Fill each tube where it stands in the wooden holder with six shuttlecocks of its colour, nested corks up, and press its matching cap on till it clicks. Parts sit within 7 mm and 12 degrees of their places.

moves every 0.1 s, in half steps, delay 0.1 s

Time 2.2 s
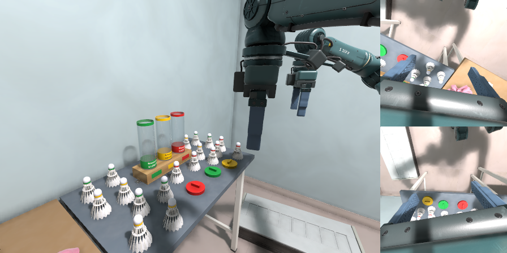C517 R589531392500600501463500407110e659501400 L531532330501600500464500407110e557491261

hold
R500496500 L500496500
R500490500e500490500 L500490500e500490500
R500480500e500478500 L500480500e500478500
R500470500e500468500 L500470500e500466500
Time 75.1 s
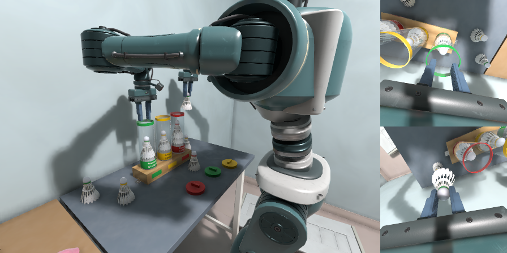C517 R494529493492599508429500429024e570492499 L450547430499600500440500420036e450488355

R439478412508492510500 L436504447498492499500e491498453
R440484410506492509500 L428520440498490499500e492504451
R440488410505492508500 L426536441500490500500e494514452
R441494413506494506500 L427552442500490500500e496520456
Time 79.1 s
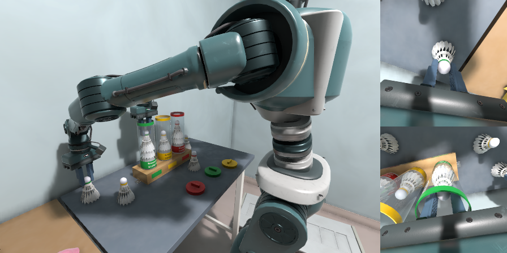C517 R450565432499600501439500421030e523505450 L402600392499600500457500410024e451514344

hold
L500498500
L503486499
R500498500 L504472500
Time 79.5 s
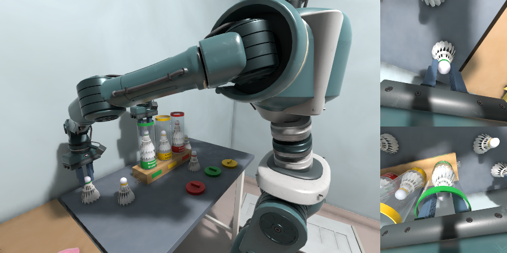C517 R450565432499600501439500421031e523505450 L402599392499600500457500410024e451514343

R500482500 L511452502
R500460500 L516434505
R500434500 L523416512
R500418500 L530408516500500500500
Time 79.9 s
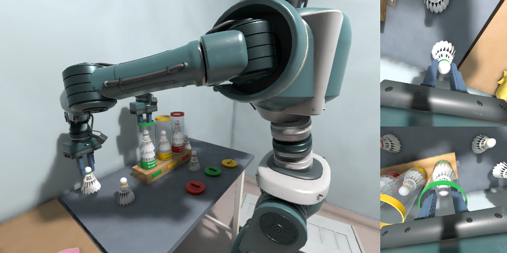C517 R450559432499600501439500421031e523502450 L405587393499600500457500410024e449508338

R500428500 L533406520502502504500
R505452503500500500513 L535408523504506505500
R525474508 L537410527505508508500
R552486515 L540412531505506508500e498456487
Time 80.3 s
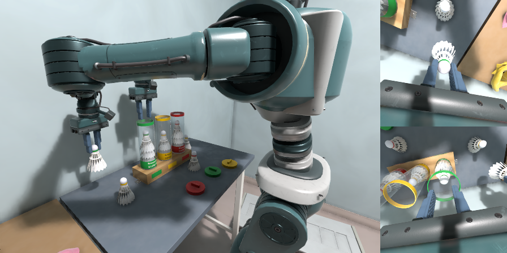C517 R451545432499600501439500421040e523495452 L412566397496600503454500411024e448498331

R574494524498500499500e543516584 L543414533505506508500
R587502527e552526585 L545416534506508509500
R594514526 L547420538505510510500
R596526527499500497500 L551422540505510510500
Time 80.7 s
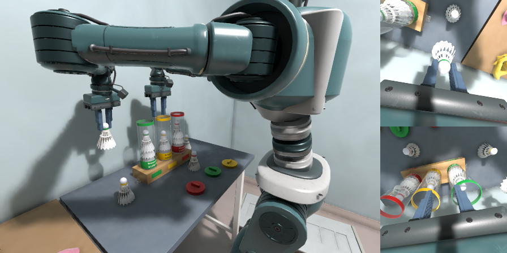C517 R467544438498600501439500421044e532498469 L422548405489599507450501414024e448489328

R591544527 L557428544507508511500
R582560524498500496500 L561432546508508510500
R570574519 L563440550506510509500
R562582517 L568452553505508510500
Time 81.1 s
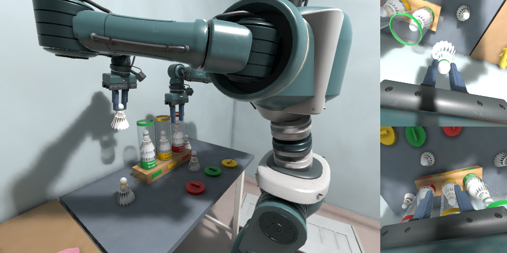C517 R486555443499600501439500421044e546504484 L434532414481597513444501417024e448483331

R554588514498498499500 L573466553505506508500
R546590514 L572478551503506507500e506476548
R539586512498500499500 L560494543502504504500
R538578511 L548504533
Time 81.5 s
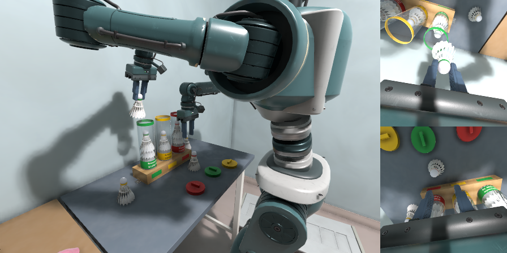C517 R497574446500600500440500420044e557514489 L450525425476596517440499420024e449478340

R534560509 L526516518
R528538508 L509520505
R517518503 L500514500
R506506501 L498504499
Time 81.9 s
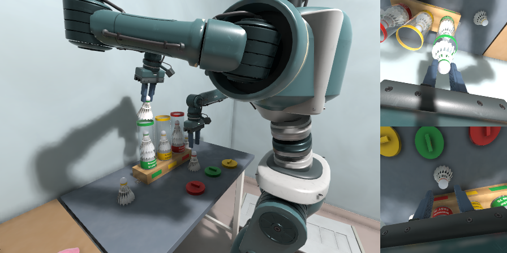C517 R504586449500600500440500420044e564519491 L455528429476596517440500420024e450478346

hold
hold
R495526504 L497516501502500501500
R492550505 L496528500
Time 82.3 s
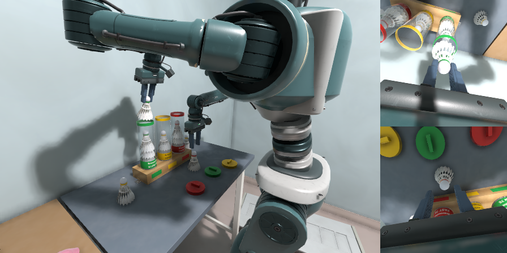C517 R504587449500600500440500420044e565520491 L455529429476595518440500420024e450478346

R493554503 L503524495502500501500
R497544501499500502478 L511514490
R500530500 L509512494
R498518499 L503518499498500499500
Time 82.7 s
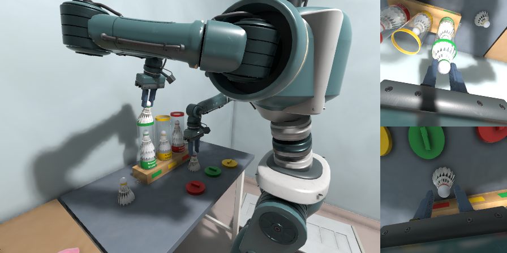C517 R504598449500600500440500420038e565524489 L456533427475595519440500420024e449480344

R498508499 L492530505492500490500
R500502500 L484540511485500479500
R500502500500500500496 L480554514481500474500
R500500500 L482566515481502474500
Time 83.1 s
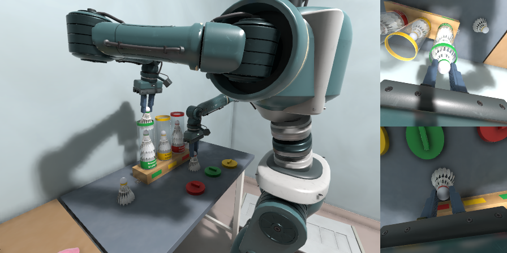C517 R503599449500600500440500420024e565525488 L454541429485598511440500420024e449483347

R499492502 L485570510484500481500
R497480501 L490564505491500488500
R495464501 L496548502496500495500
R493452503 L500532500
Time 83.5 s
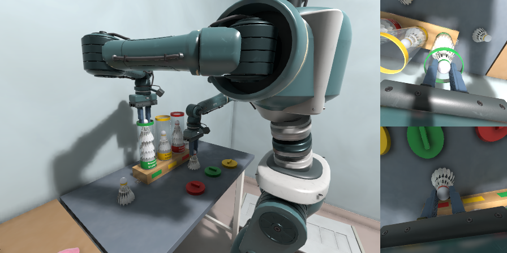C517 R503596449500600500440500420024e564524488 L451555431499600501439500421024e450491355

R493440503 L500516500
R492432502 L497506501502500501510
R492430502501500498500 L498502499500500500507
R492430502
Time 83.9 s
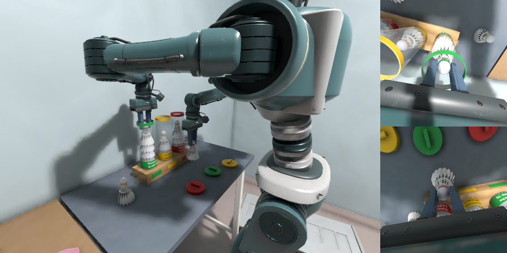C517 R501582450500600500440500420024e563519491 L451558431498600501439500421030e451493356

R495430501
R495430501 L502496501
R496430502 L502484501
R496430502502500501500 L500470500
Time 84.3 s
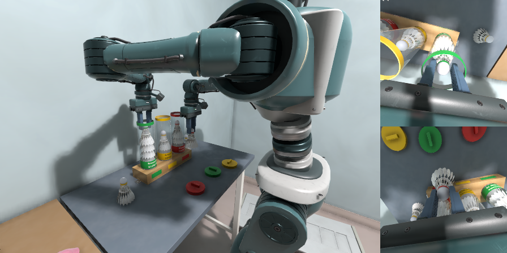C517 R500567450500600500440500420024e562511492 L451558431499600500439499421031e451493356

R495430504503500502500 L500448500
R496430502504500505500 L498436496500500500513
R498430503505500508500 L492452474
R498430508506500509500 L483478450
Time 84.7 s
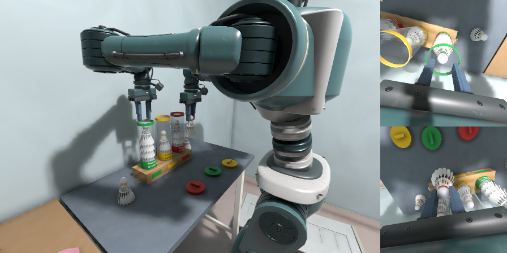C517 R499551451497600502440500420024e560504493 L450547430498600500439499421040e450489355

R494430510506500509500 L475496429e488492427
R492432514508500510500 L471510417e490500417
R489434522511500513500 L472532415e494510417
R483438532512500514500 L474554419499500497500
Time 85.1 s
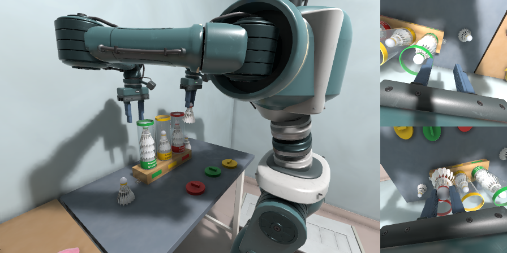C517 R498535453489599508440500420024e561496494 L445547414498600501439500421044e448487341

R473450545512500514500 L476572432
R465464551511500513500 L480586444
R461478553507500511500 L485594456
R461488553505500508500 L488596462
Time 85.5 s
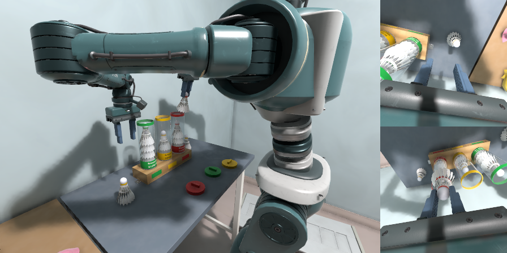C517 R492525463479597516440500420024e563490495 L440563400500600501439500421044e448493327

R466496545 L487592467
R473502533 L488584469
R485510517502500501500 L490564470
R495518504 L491544476
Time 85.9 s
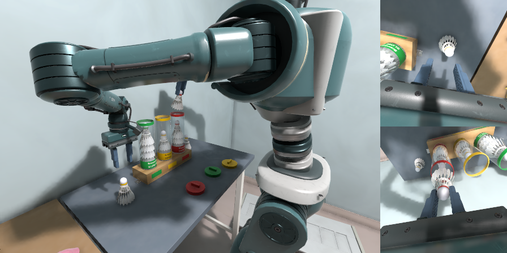C517 R485525472477596517440500420024e563490495 L438583393500600500439500421044e449501323

R500514500 L495522485
R502506501
hold
hold
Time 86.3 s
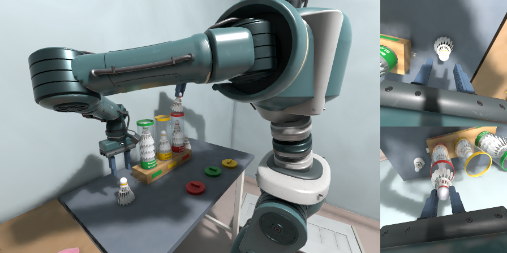C517 R485527472477596518440500420024e563491495 L437587390499600501439500420044e450504321

R501516498 L503522499498500499500
R502528497 L505546499
R506524494 L504554498498500499500
R511512490 L502544501500500500477e500514519
